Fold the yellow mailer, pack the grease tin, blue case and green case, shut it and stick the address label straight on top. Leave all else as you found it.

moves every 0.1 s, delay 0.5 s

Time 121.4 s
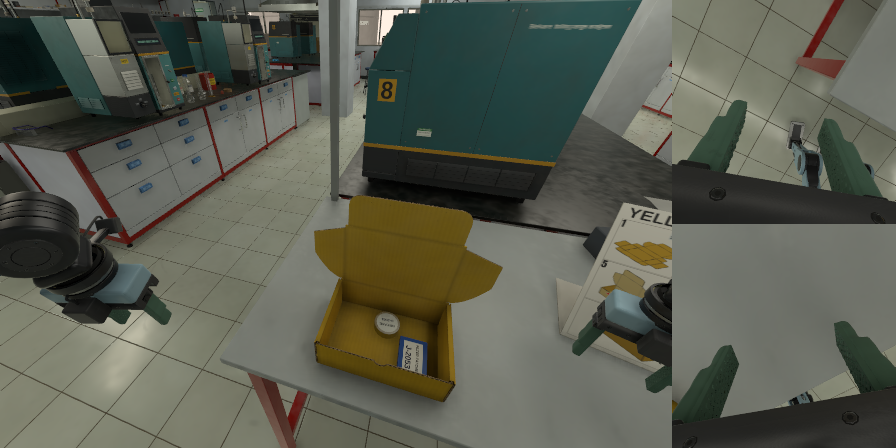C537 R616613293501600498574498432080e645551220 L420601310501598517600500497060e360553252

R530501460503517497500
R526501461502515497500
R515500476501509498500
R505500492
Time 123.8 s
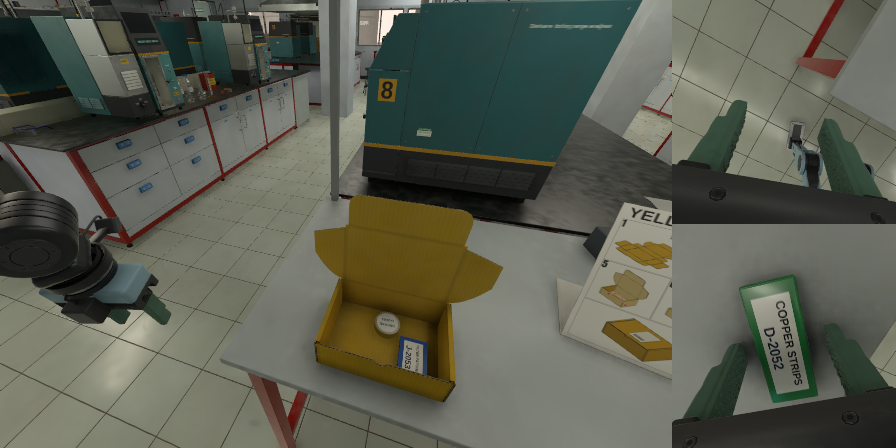C537 R651636264510599504534500406050e642554190 L420601310501598517600500497060e360553252

R500496500
R500477500
R500461501
R499470500
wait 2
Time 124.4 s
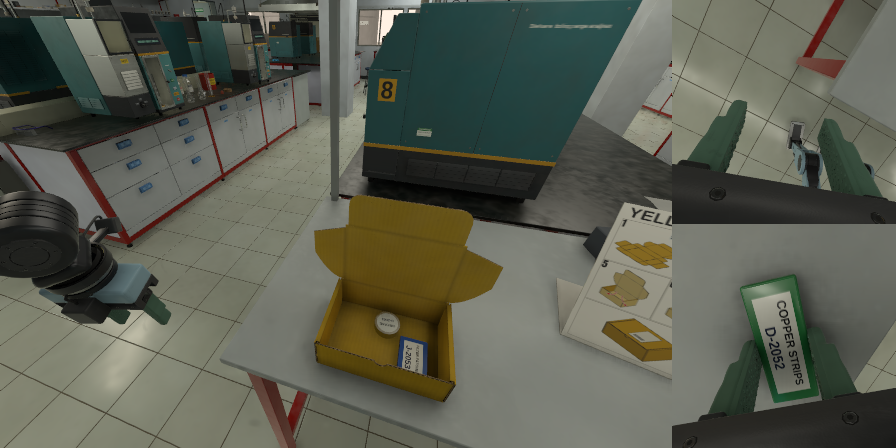C537 R651635264510599504534500406039e642554190 L420601310501598517600500497060e360553252

hold
hold
hold
R490484506
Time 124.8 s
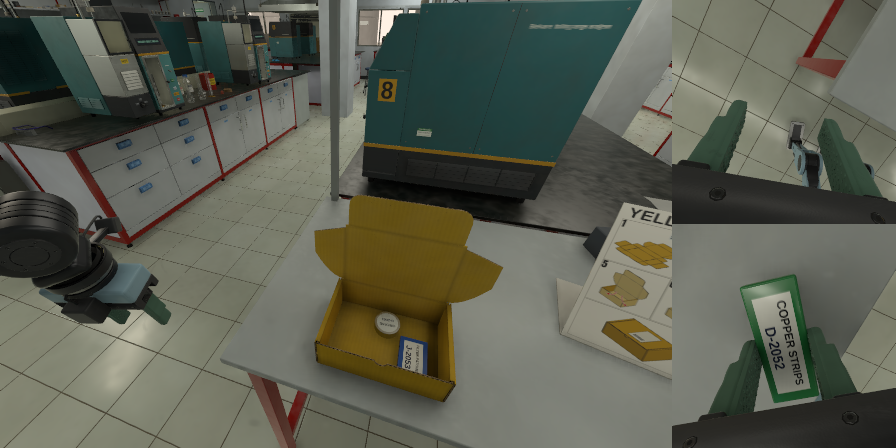C537 R651624264510599504534500406039e641553187 L420601310501598517600500497060e360553252

R479469512e502502505
R471470516500499500500e504502512
R469480517499497501500e505501519
R469491518498492502500e506498523
R470497519498487503500e505498527
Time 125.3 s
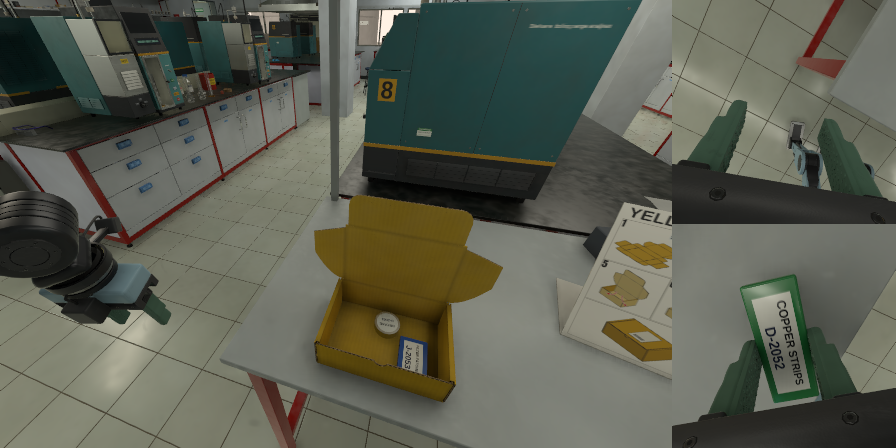C537 R650624264510599503533500406039e641553187 L420601310501598517600500497060e360553252

R471497522498484503500
R470499522497484503500
R469497524498484502500
R469499523498484502500
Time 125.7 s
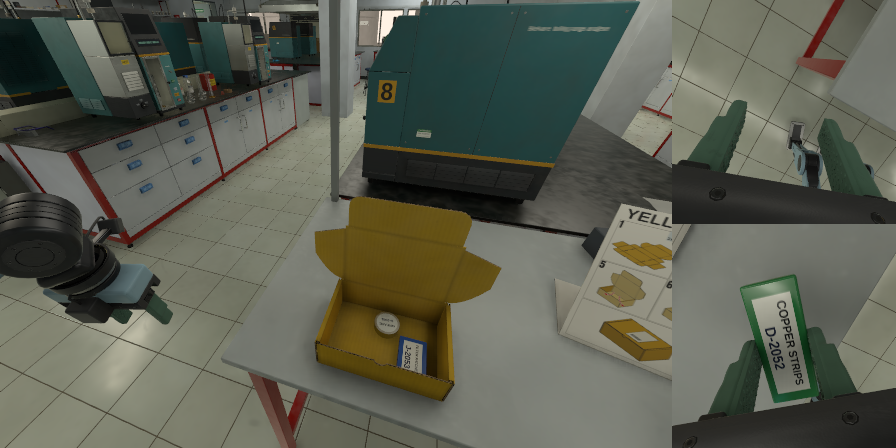C537 R638613271509600503537499407039e644554195 L420602310501599517600500497060e360553252

R468499523498484503500
R467498523497484503500
R466499521497484503500
R466499519498484502500e495493536
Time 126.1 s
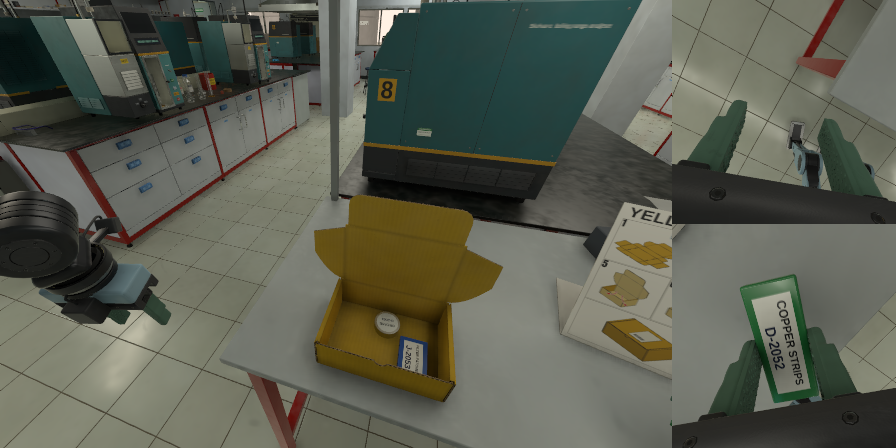C537 R625612281505600501557498418039e646552208 L420601310501598518600500497060e360553252

R465499517498485502500
R464498515499486502500
R461500512499488502500
R457498511500491502500
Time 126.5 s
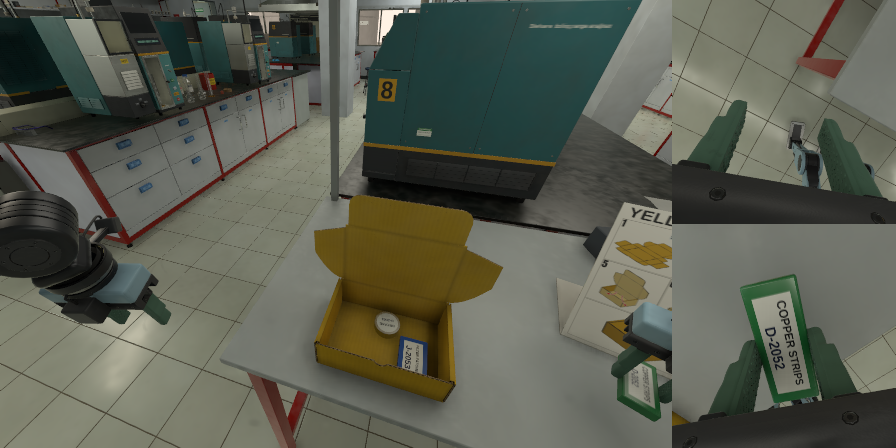C537 R611611291502600498576497435039e645551225 L420601310501598517600500497060e360553252

R455498511501492501500
R455499510501493500500
R455499510501493500500e481496536
R455499510501493501500e477495536
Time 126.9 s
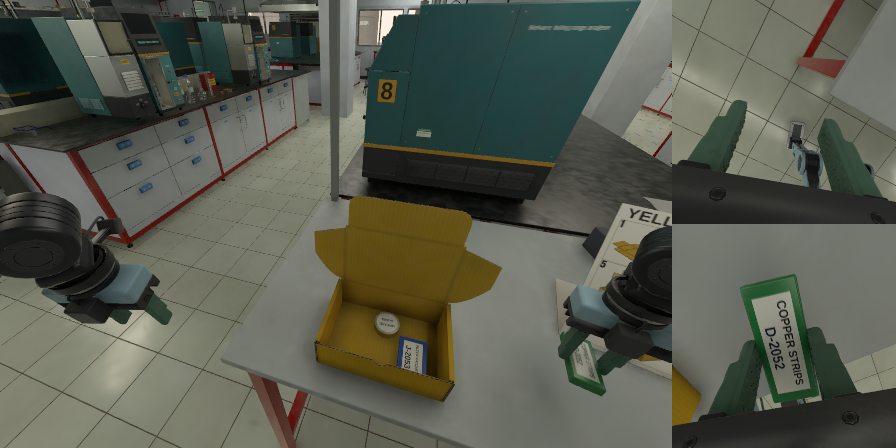C537 R596611298500600495588498453039e641549241 L420602310501598517600500497060e360553252

R455499511502495501500
R456499513502498500500
R456501512502499499500
R456500513503499500500
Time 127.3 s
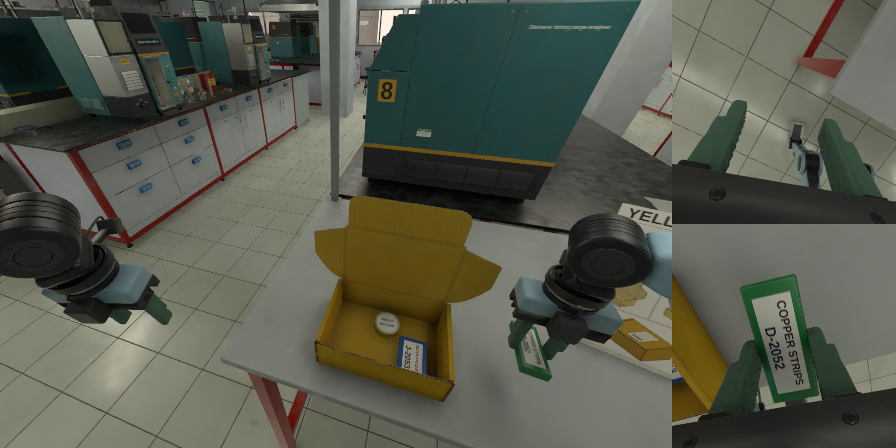C537 R576611303500600496593499464039e634548257 L420602310501598517600500497060e360553252

R456500513503500500500e466497530
R456500513503500500500e464496528
R455500513503500499500e462498526
R455499513e459499524
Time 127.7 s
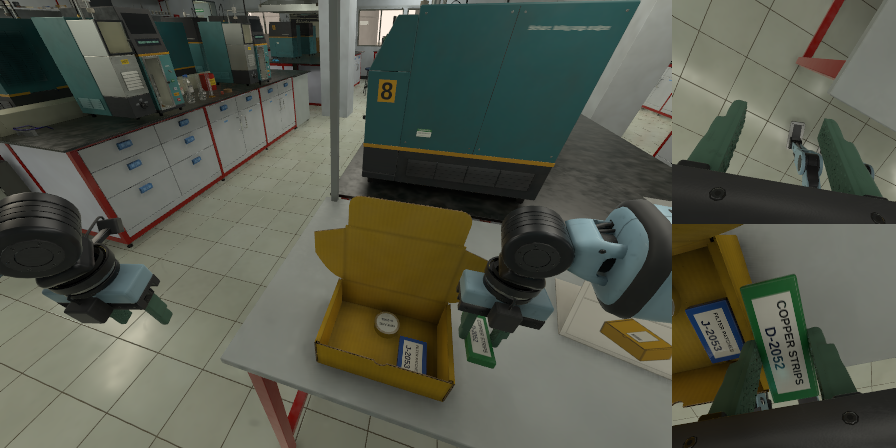C537 R557611308500600498595499470039e622548273 L420602310501598517600500497060e360553252

R456500512503500500500e459500521
R456499513504500500500e460500518
R457502512504500499500e459501515
R462508511504500499500e462504512
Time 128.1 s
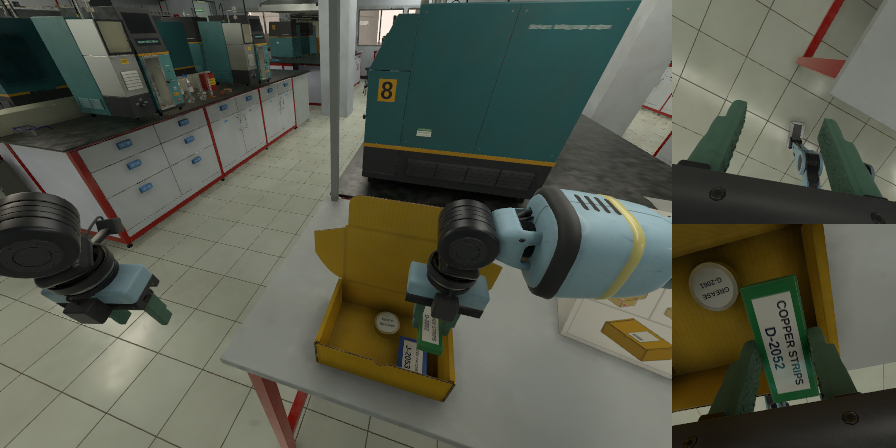C537 R538611314501600502596500470039e606547285 L420601310501598517600500497060e360553252

R480525506e479512506
R499542500501500500500
R507543499501500500500
R504537499
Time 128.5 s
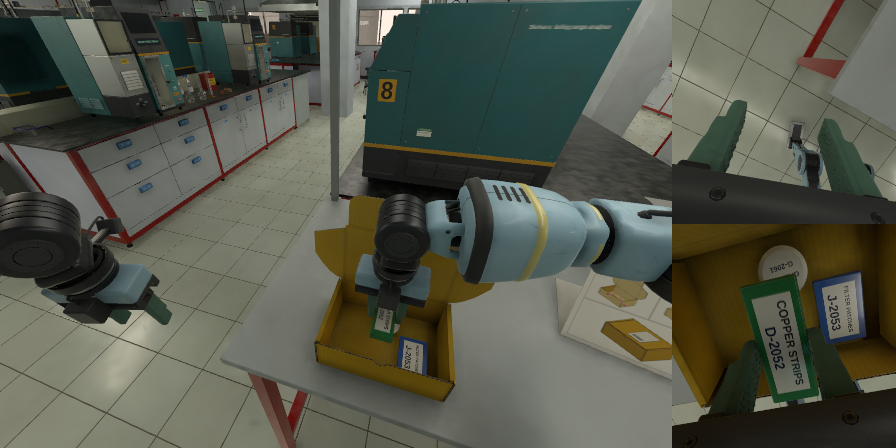C537 R518611319502600506595500470039e588547293 L420601310501598517600500497060e360553252

R501530499
R500524499 L500499501500501500500
R501514500 L506495507501507499500
R500505500500500500510 L513490514503515498500
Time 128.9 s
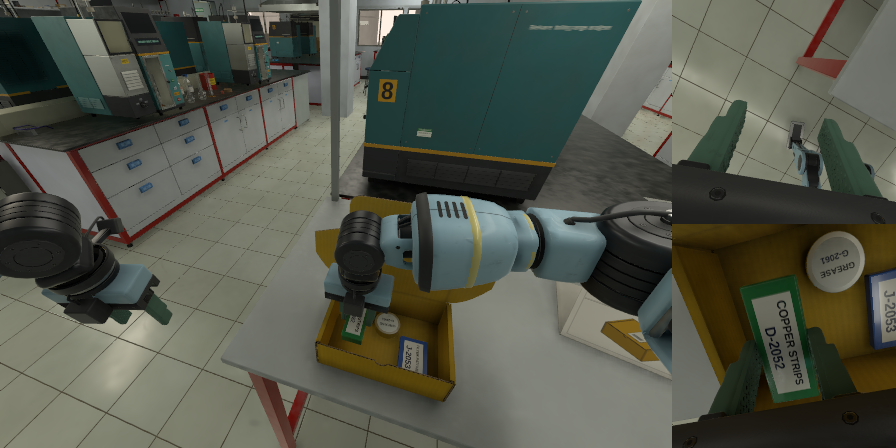C537 R512623321504599509595499470039e583555295 L420602310501598517600500497060e360553252

L516488517504519497500
R500497500 L516488517504519497500
R500478500e503485501 L516488517504518498500
R500459500e505474501 L516488517504518498500
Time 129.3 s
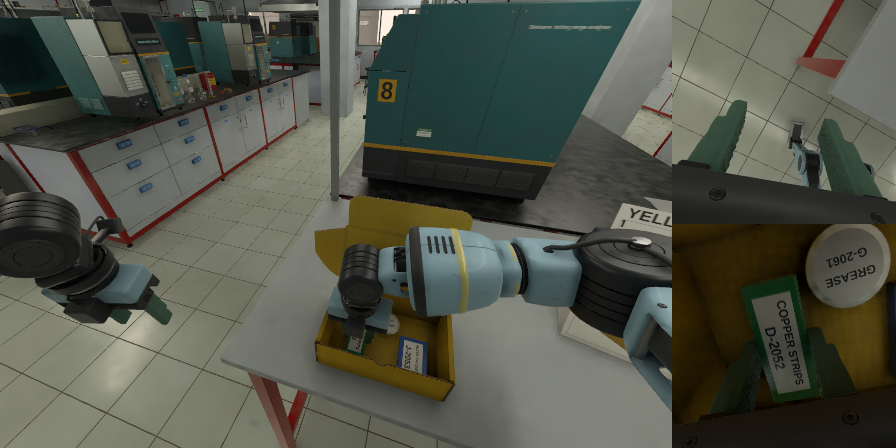C537 R512636321504599510595500470039e582561295 L421601311501598518600500495060e361553253

R499451501e504472500 L516488517504519497500
R499452500500499500500e504474499 L516488517504519497500
R502458499501497501500e508477498 L515488517504519497500
R506466498503493502500 L516488517504519497500
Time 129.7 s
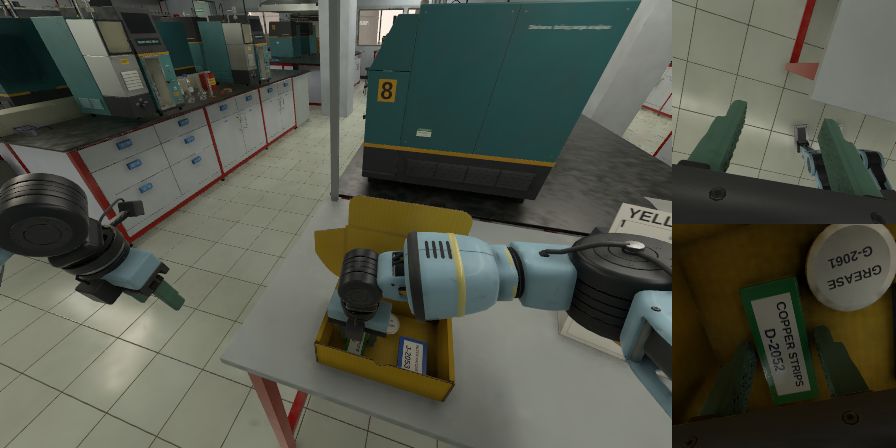C537 R512635321504599510595499470049e582559295 L428596318511597521595497468060e363553258

R512475497505489502500 L516488517504518498500
R516480496507486503506 L516487517504518498500
R521486494508485503500 L516488516504519497500
R524488492508485504500 L516488516504519497500e512496515
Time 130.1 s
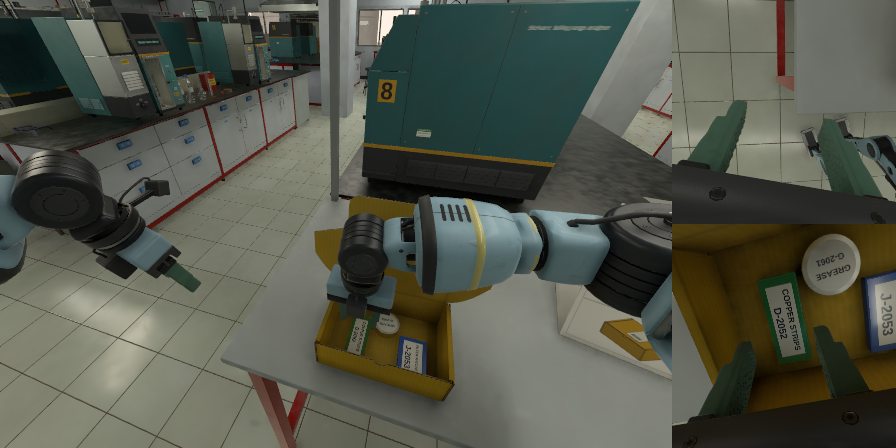C537 R512614321503599511596500471049e585547295 L435591325521595522581496442060e367553264

R528491491507485504500 L516488517504518497500
R529495491507486503500 L515488516504517498500
R519498494505491502500 L509493509502511499500
L503498503
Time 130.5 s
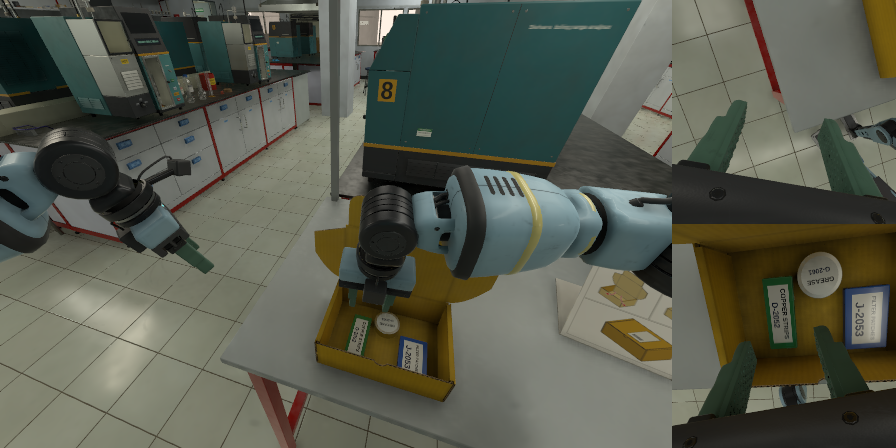C537 R518603319496598519599506489055e596543290 L441585333530593520562497421060e372552270

hold
hold
hold
hold
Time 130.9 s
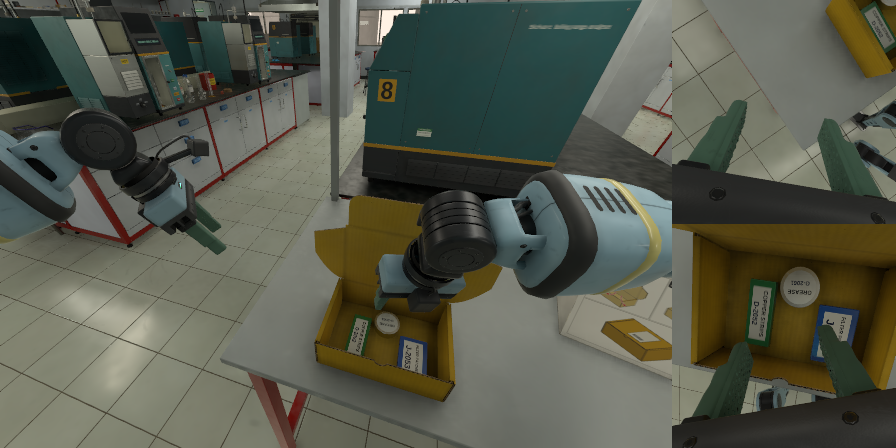C537 R529600315487595528599511511055e612544281 L448580339539591515539499408060e377551276

R501500500
R501500501
hold
hold
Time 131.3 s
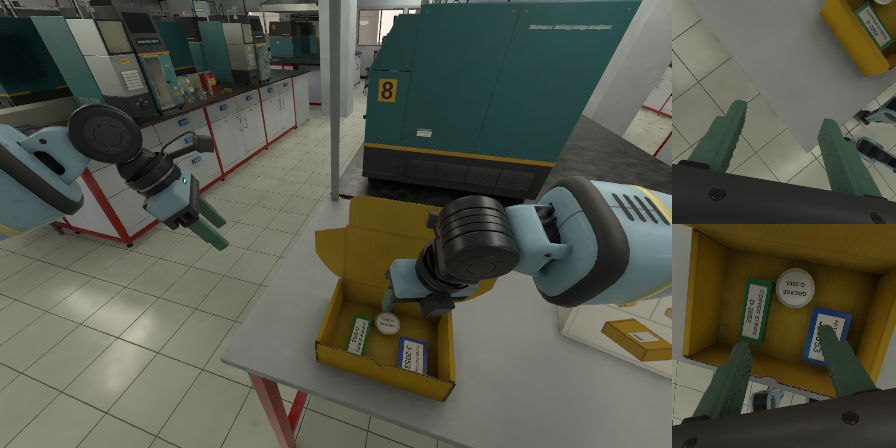C537 R530600315486595529599511512055e612544280 L448580340539591515538499407060e377551276

hold
B497501495
B488505482
B476510465
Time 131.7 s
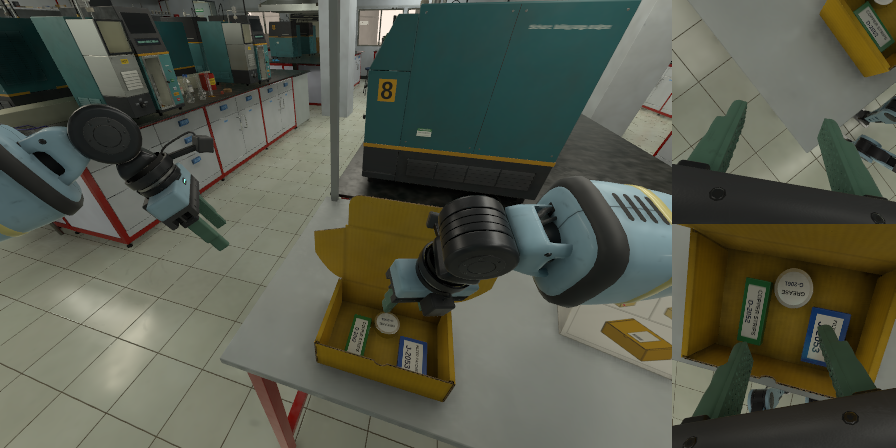C537 R530600316486595528599511512055e612544280 L448580340539591515538499407060e377551276

B466515450
B461517441
B460518439
B463516444
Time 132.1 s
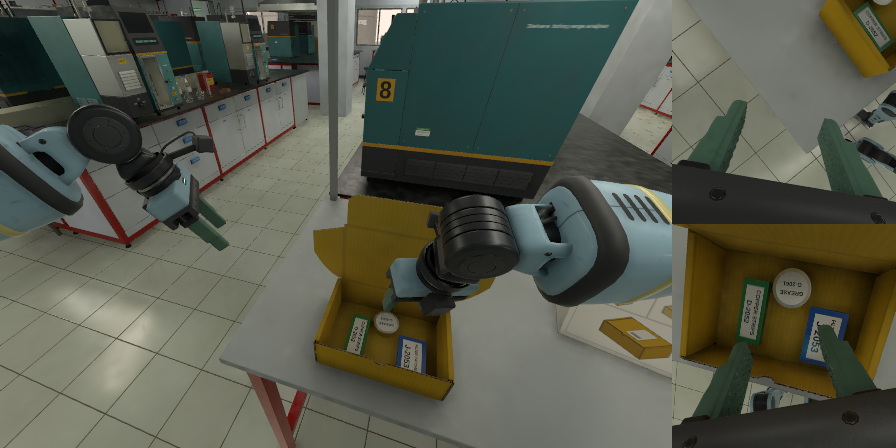C538 R530600315486595528599511512055e612543279 L448581339539591515538499407060e377551275

B472513457
R500501501 B483508474
hold
hold
